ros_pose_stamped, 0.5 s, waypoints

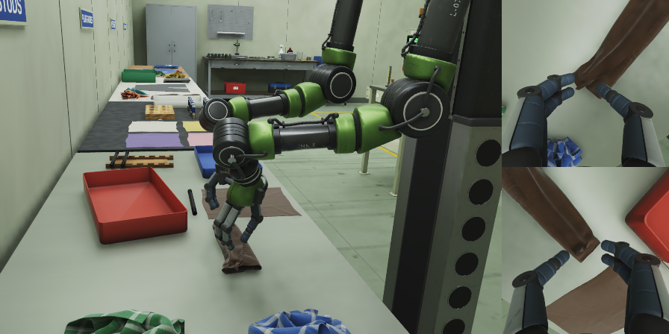R 433 -107 893, 15 7 -99, 85 -53 9, 47, tips 0 -33 145, 12 31 146, -12 31 147. L 441 82 893, 16 -7 -99, -85 -52 -10, 31, tips 0 25 145, 12 -24 147, -12 -24 147. Base. Camera 609 937 1316, -21 -93 -29, -98 21 4
right_pose: {position: {x: 0.4327, y: -0.1074, z: 0.8934}, orientation: {x: 0.869, y: 0.487, z: 0.083, w: 0.007}}
right_gripper: {position: 0.0467}
right_thumb: {thumb_x: 0.0000, thumb_y: -0.0326, thumb_z: 0.1454}
right_index: {index_x: 0.0115, index_y: 0.0309, index_z: 0.1463}
right_middle: {middle_x: -0.0115, middle_y: 0.0314, middle_z: 0.1468}
left_pose: {position: {x: 0.4406, y: 0.0823, z: 0.8933}, orientation: {x: -0.868, y: 0.489, z: -0.086, w: 0.007}}
left_gripper: {position: 0.0314}
left_thumb: {thumb_x: 0.0000, thumb_y: 0.0248, thumb_z: 0.1452}
left_index: {index_x: 0.0115, index_y: -0.0237, index_z: 0.1466}
left_middle: {middle_x: -0.0115, middle_y: -0.0236, middle_z: 0.1466}
base: {forward: 0.0000, left: 0.0000, turn_left: 0.000}

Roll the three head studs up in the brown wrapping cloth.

right_pose: {position: {x: 0.4301, y: -0.1024, z: 0.8790}, orientation: {x: 0.789, y: 0.606, z: 0.094, w: -0.020}}
right_gripper: {position: 0.0468}
right_thumb: {thumb_x: 0.0000, thumb_y: -0.0322, thumb_z: 0.1454}
right_index: {index_x: 0.0115, index_y: 0.0310, index_z: 0.1463}
right_middle: {middle_x: -0.0115, middle_y: 0.0308, middle_z: 0.1471}
left_pose: {position: {x: 0.4420, y: 0.0763, z: 0.8792}, orientation: {x: -0.788, y: 0.608, z: -0.097, w: -0.020}}
left_thumb: {thumb_x: 0.0000, thumb_y: 0.0247, thumb_z: 0.1452}
left_index: {index_x: 0.0115, index_y: -0.0236, index_z: 0.1466}
left_middle: {middle_x: -0.0115, middle_y: -0.0235, middle_z: 0.1466}
base: {forward: 0.0000, left: 0.0002, turn_left: 0.000}
